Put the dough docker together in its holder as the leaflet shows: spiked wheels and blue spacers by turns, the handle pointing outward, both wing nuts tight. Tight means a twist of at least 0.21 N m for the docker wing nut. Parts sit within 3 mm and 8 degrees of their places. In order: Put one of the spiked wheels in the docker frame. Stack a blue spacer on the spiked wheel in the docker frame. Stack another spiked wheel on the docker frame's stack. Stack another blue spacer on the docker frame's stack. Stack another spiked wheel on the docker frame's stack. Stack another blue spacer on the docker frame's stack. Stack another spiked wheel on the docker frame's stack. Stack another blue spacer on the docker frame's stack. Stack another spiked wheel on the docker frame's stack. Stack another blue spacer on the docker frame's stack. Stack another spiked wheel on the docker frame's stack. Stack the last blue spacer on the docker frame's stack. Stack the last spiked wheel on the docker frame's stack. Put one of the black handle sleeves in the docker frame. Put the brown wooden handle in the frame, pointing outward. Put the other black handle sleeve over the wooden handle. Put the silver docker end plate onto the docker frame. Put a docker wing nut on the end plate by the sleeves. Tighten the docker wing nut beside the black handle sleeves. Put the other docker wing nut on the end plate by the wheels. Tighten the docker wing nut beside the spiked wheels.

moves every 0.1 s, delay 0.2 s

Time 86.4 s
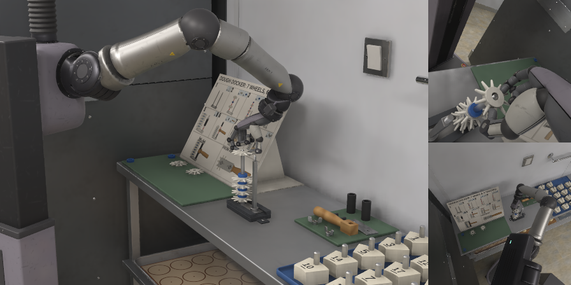C515 R525614640489598483416500554018t514518590i514559591m505537554r492535549e498533604

R499502500500500502500
R499507500
R499513500
R499523500
R499530500
R499528500
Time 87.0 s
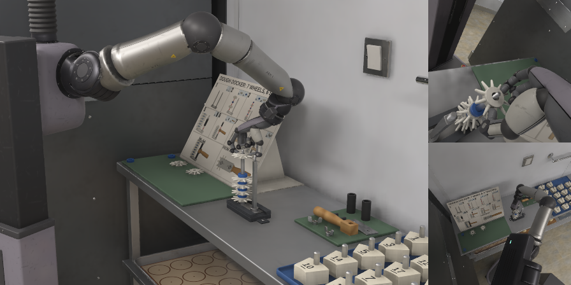C515 R525617640488598483416499554018t514518590i514559591m505537554r492535549e499534604

R500521500
R499512500500500500500
hold
hold
hold
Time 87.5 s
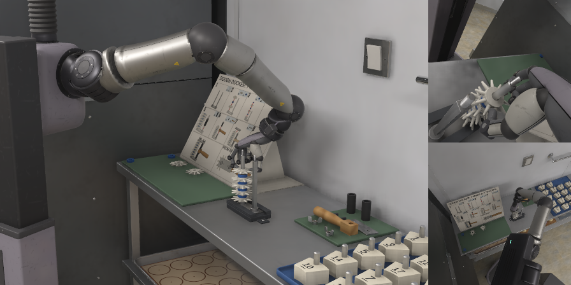C515 R525626640487598483416499554018t514518590i514559591m505537554r492535549e502540605

hold
Rt500501500i500497499
R499498501t500501500i500499500
Rt500498500i500501500
R500496502t500497500i500503500
R502489505t499495500i499504500
R503481512499501500500
